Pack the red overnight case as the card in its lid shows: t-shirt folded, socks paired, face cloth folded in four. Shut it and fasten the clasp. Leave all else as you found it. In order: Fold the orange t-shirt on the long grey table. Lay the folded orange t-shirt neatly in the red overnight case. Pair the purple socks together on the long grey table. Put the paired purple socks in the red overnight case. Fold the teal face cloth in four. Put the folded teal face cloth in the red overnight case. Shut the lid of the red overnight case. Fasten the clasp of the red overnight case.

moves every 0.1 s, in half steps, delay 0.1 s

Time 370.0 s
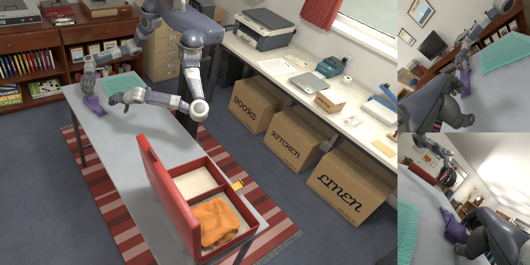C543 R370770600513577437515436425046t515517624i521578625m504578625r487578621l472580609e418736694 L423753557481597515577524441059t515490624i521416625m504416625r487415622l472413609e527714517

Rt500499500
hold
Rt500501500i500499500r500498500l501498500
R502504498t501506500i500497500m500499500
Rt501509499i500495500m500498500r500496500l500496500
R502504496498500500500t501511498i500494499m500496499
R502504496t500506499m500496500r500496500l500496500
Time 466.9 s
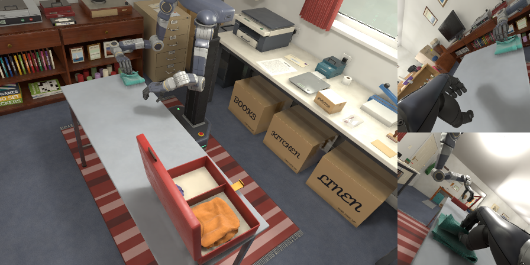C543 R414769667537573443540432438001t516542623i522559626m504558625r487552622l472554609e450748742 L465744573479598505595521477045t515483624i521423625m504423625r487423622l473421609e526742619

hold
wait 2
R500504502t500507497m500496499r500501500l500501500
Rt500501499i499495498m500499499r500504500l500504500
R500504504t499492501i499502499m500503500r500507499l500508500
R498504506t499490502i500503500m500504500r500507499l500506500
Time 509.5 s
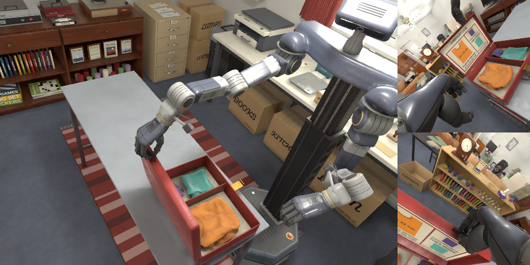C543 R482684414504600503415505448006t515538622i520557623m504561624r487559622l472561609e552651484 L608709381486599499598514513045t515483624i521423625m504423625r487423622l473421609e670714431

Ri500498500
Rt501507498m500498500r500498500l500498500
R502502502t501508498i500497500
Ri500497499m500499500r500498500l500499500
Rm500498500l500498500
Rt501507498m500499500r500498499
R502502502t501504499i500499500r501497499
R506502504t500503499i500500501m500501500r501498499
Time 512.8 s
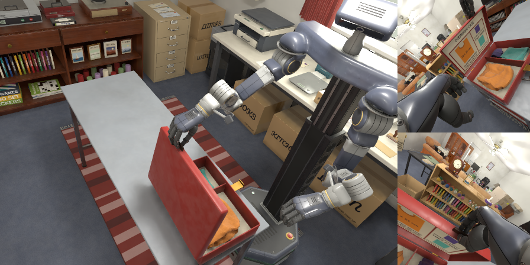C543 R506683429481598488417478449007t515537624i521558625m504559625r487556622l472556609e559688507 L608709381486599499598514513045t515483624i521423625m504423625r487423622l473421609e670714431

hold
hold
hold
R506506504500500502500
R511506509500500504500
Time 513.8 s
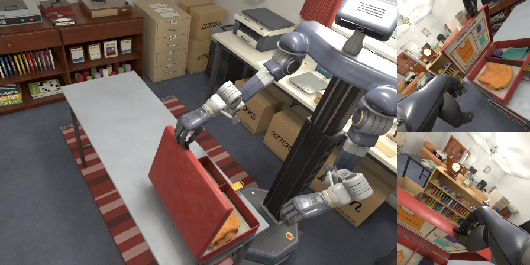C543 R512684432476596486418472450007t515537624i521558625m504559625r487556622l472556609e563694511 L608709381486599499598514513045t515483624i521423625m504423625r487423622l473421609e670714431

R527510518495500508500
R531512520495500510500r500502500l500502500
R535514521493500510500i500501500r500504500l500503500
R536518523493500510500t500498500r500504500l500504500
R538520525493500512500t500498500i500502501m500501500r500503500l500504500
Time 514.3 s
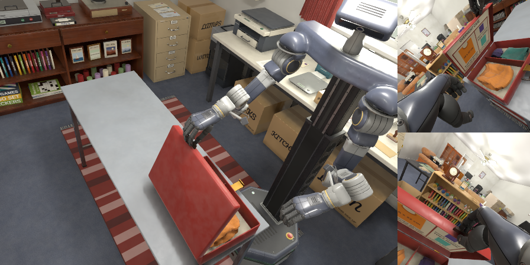C543 R520687437468593480421462451009t515535624i521559625m504559625r487559622l472559609e572702518 L608709381486599499598514513045t515483624i521423625m504423625r487423622l473421609e670714431

R542524527493500512500t500498500m500502500l500504500
R542528527493500512500t500498500i501502500m500502500r500502500l500504500
R540530525493500512500t500498500i501502500
R540532525493500512500t500498500i501503500m500501500r500502500l500502500
R540534525495500510500m500501500
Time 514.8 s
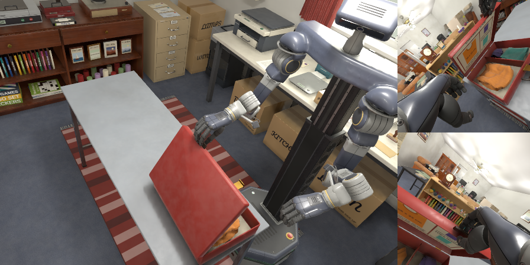C543 R530693444458587473426450455014t515532624i521561625m504561625r487562622l472564609e593712527 L608709381486599499598514513045t515483624i521423625m504423625r487423622l473421609e670714431

R538536523495500510500t500498500i500503500m500502500l500502500
R535538521495500510500i500503501
R533538518495500508500i500503501r500501500
R529538518495500508500i500503501
R525538516497500508500i500503501m500501500
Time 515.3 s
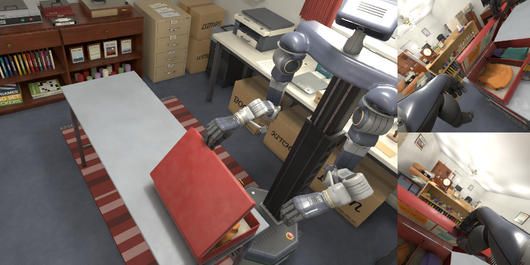C543 R540700450450581469431441458018t515530624i521563625m504563625r487564622l472566609e623714533 L608709381486599499598514513045t515483624i521423625m504423625r487423622l473421609e670714431

R521536514498500506500i500504501
R517534511498500504500t500499500r501501500l501501500
R513534509498500504500e552484502
R512532507500500504500e544484499
R508530505500500502500i500505501
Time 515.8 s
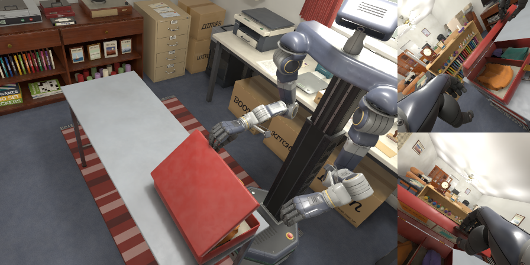C543 R545706453445577466435436460019t514530624i521563625m504564625r488565622l473567609e641709535 L609709382486599499598514513045t515483624i521423625m504423625r487423622l473421609e670714431

R506528504500500502500
R504526504i501506501
R502524502500500500500
Ri501507502
R496516498m500501501
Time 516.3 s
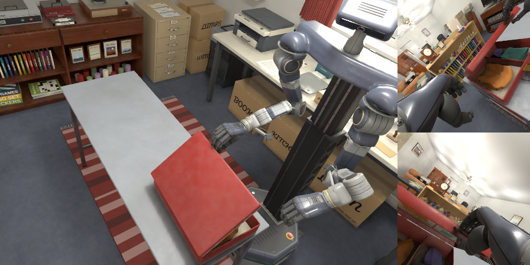C543 R547709454444575465436434461019t515530624i521563624m504564625r488565622l473567609e648706535 L609709382486599499598514513045t515483624i521423625m504423625r487423622l473421609e670714431

hold
Ri501507502
R496512498502500500500
hold
R496510498
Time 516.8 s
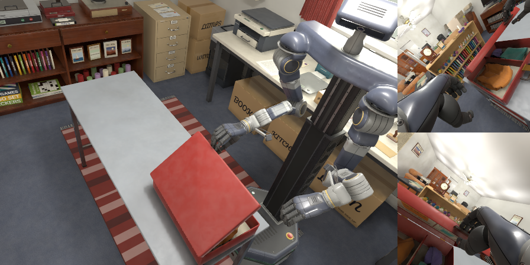C543 R547709454443575465436434461020t515530624i521565626m504565626r488565622l473567609e648705535 L609709381486599499598514513045t515483624i521423625m504423625r487423622l473421609e670714431

hold
Ri500505501
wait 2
R494508498500500502500i500501500m500499499
R494506498
R494504498498500504500t501502500i500499500m500498500r500494500l500494500
R496502498498500506500t501507499i500497500m500498500
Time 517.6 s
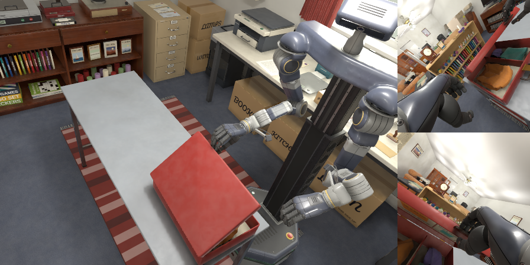C543 R547709454443574464437432461019t515530624i521563625m504564625r488565622l473567609e649705534 L608709381486599499598514513045t515483624i521423625m504423625r487423622l473421609e670714431

R498502500498500506500i500498500
R498500500496500506500l500498500e506496494
R500500502496500506500t500497501i500502501r500504500l500504500e502498500
R500502502i501503501e491504509
Rt499496501i500502501e483508517
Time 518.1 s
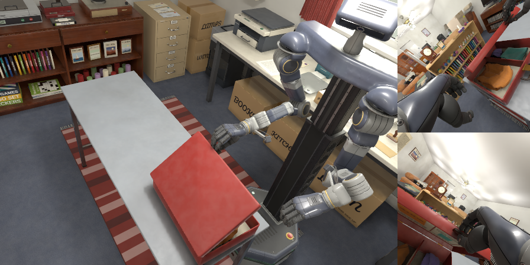C543 R546708453439569462441428464012t515534624i521561625m504562625r488561622l473563609e651704534 L608709381486599499598514513045t515483624i521423625m504423625r487423622l473421609e670714431

R500502502500502502500r500501500l500501500e485506513
R500502502498502504500e504498498
R502500500498500506500t500501500e511494493
Re498502506
R504502502e482510521
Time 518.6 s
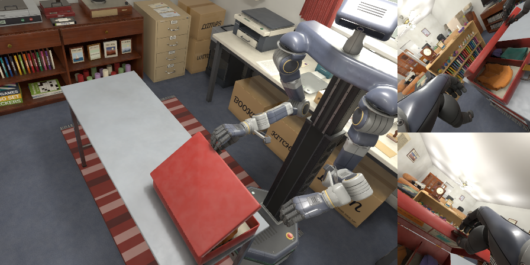C543 R546708453437567462443426465017t515530625i521562626m504562625r488563622l473565609e651704534 L608709381486599499598514513045t515483624i521423625m504423625r487423622l473421609e670714431

Re474512528
Rt501502499e472510528
Rt501503499i500499499m500499500r500499500l500499500e474508524
R502502502498500504500t501504499e485504515
R504500502496500506500t500503499i500498499m500501500r500496500l500496500e497500508
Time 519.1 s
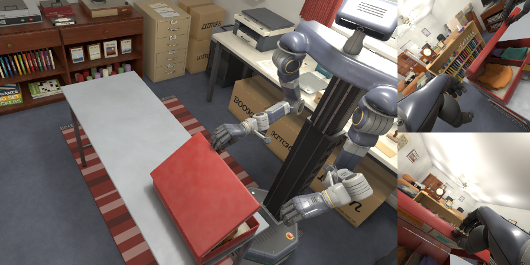C543 R546708453436567461443426465016t515530625i521562625m504562625r488562622l473564609e645706540 L608709381486599499598514513045t515483624i521423625m504423625r487423622l473421609e670714431

Rt500507499i500497500m500500499r500494500l500494500
R504502502498500504500t501512497i500495499m500498499
R504502502498500504500t501516495i500493498m500497499
Rt500499500i500502501m500500501r500504500l500504500
R504504502498500502500l500505500
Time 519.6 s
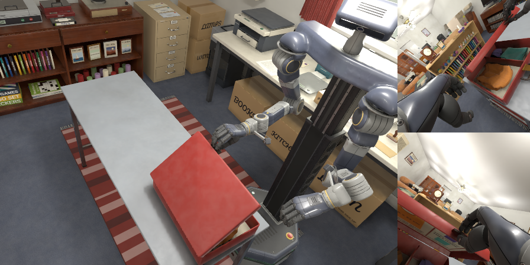C543 R546708453434563460446423467005t515538623i521556624m504560624r488557622l473558609e646705541 L608709381486599499598514513045t515483624i521423625m504423625r487423622l473421609e670714431

Rt499493502i500505502
R504504502500500500500t500497501i500502500
R502504502
hold
hold
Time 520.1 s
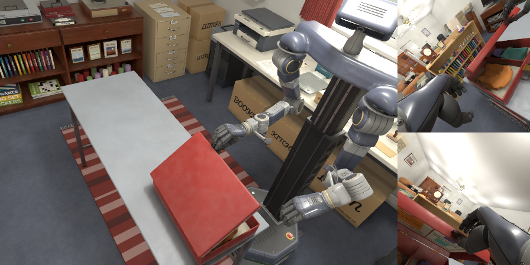C543 R546707453434563459446422467015t515531625i521561625m504561625r488561622l473563609e646705541 L608709381486599499598514513045t515483624i521423625m504423625r487423622l473421609e670714431

Rt500501500
hold
R504504504t500502499
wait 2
R502504502
Rt500501500r500501500l500501500
R504506504
R506510504t500499500i500502500m500502500r500502500l500502500
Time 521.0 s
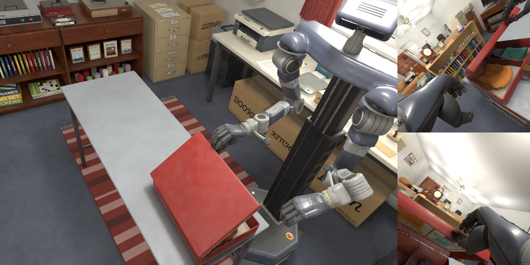C543 R546708454434563459446422467014t515532624i521561625m504561625r488562622l473564609e646705541 L608709381486599499598514513045t515483624i521423625m504423625r487423622l473421609e670714431

R508514507
R510514507i500501500m500501500
R512518507t500498500i500502500m500502500r500502500l500502500
R511522509i500501500m500501500r500501500l500501500
R513524509t500497500i500503500m500503500r500502500l500502500
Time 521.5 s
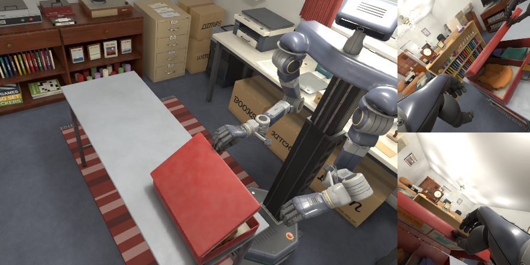C543 R548711455434563459446422467019t515530624i521563625m504563625r488564622l472566609e646704545 L608709381486599499598514513045t515483624i521423625m504423625r487423622l473421609e670714431

R513526511i500501500m500501500l500501500
R515530511500500498500t500496500i500503500m500503500r500503500l500503500
R515534511502500498500t501498500i500501500m500501500r500502500l500501500
R515536511502500498500t501497500i500503500m500503500r500503500l500503500
R515538511
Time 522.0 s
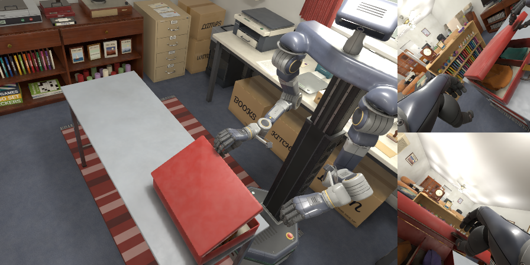C543 R552718457434564460446423466026t515525624i521566625m504566625r488567622l472569609e645703551 L608709381486599499598514513045t515483624i521423625m504423625r487423622l473421609e670714431

R515538509500500498500
R513540509502500498500t500499500i500501500m500501500r500501500l500502500
R513540509502500498500i500501500m500501500l500501500e501496508
R511538509m500501500r500501500l500501500
R510534507500500498500t500501500
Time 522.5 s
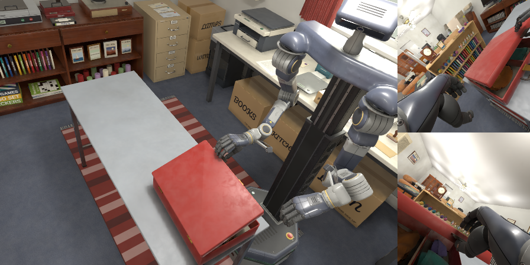C543 R555728459435565460444424466032t515522625i521569625m504569625r488569622l472571609e643703555 L608709381486599499598514513045t515483624i521423625m504423625r487423622l473421609e670714431

R508532507502500496500t500502500i500501500m500501500l500501500
R506528506
R506526504t500503499
R506522504500500498500
R504518504
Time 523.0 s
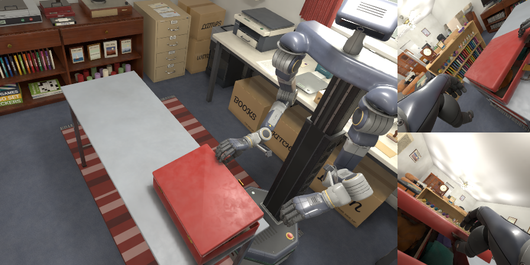C543 R557736460437567461443426465032t515523624i521570625m504570625r488570622l472572609e641703556 L608709381486599499598514513045t515483624i521423625m504423625r487423622l473421609e670714431

R504514502t500502500
R502512502
R502510502502500498500
hold
hold
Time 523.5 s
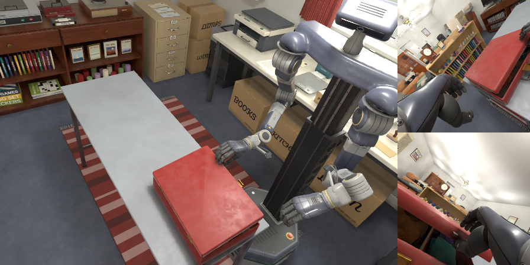C543 R557739461438568462442427464031t515524624i521570625m504570625r488570622l472572609e640703556 L608709381486599499598514513045t515483624i521423625m504423625r487423622l473421609e670714431

hold
hold
hold
R500500500
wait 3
R502504502t500502500
R502508502
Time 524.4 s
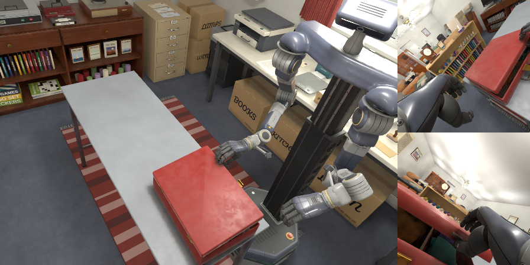C543 R557739460438568462442427464031t515524624i521570625m504570625r488570622l472572609e640703556 L608709381486599499598514513045t515483624i521423625m504423625r487423622l473421609e670714431

R502512502
R502514502t500501500r500501500
R502516502
R504520504500500498500i500501500m500501500l500501500
R504522504
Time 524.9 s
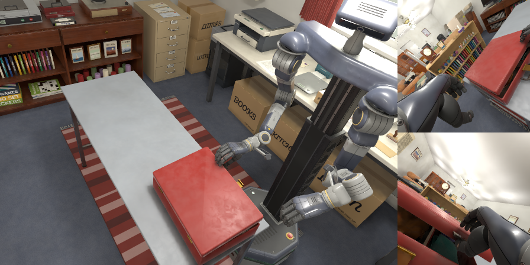C543 R558743461438569462441427464031t515524625i521570625m504570625r488571622l472572609e639704556 L608709381486599499598514513045t515483624i521423625m504423625r487423622l473421609e670714431

R502524502502500498500t500500499
R502526502e503502492
R502526502500500498500r500501500
R502524502500500498500
R502522502t500500501
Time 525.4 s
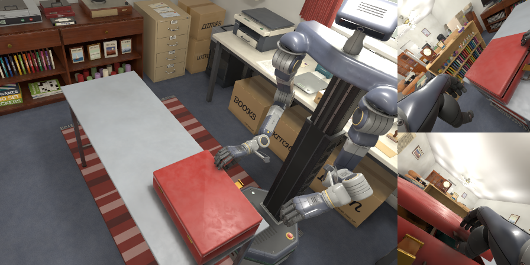C543 R558749461439570463440429463033t515523624i521571625m504571625r488571622l472573609e638705555 L608709381486599499598514513045t515483624i521423625m504423625r487423622l473421609e670714431

R502518502
R502514502i500501500m500501500l500501500
R500512502
R500510502
hold
